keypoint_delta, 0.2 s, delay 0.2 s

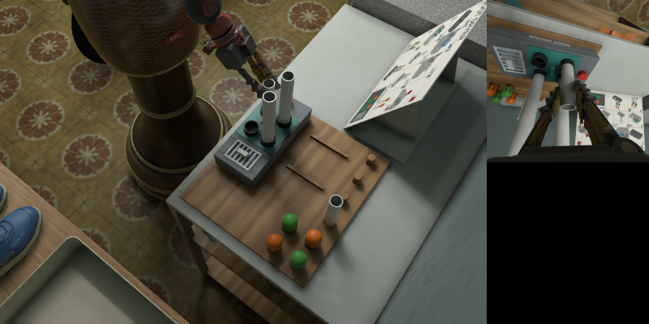R 32 904 695, 52 83 -21, 36 1 93, 30. Camera 1067, -3 88 47, 100 3 0

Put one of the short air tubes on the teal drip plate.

R500499499495499486507499516
